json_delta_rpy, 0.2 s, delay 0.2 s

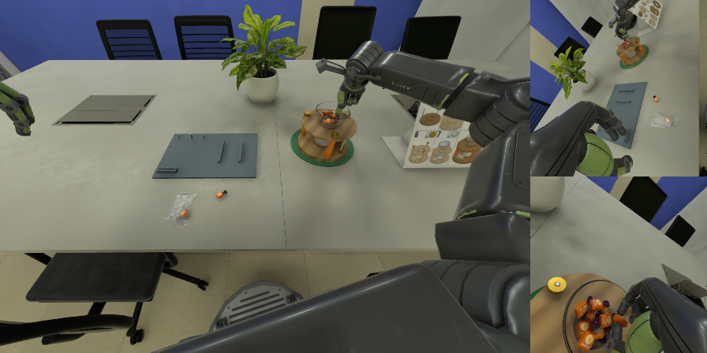R 592 -436 157, -1 0 -100, 79 -61 0, 6, tips 18 32 106, 18 61 109, 6 44 67, -10 41 59, -22 40 54. L 425 312 340, 0 0 -100, -48 88 0, 29, tips 15 -25 125, 24 -68 125, 7 -69 125, -10 -40 66, -21 -39 59. Base. Head -16 50. Camera 96 -21 506, 61 -17 -77, -27 -96 0

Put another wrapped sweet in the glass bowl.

{"right": {"grip": 0.08, "thumb": {"thumb_x": 0.4, "thumb_y": -2.8, "thumb_z": 0.5}, "index": {"index_x": -0.9, "index_y": 5.1, "index_z": 2.0}}}
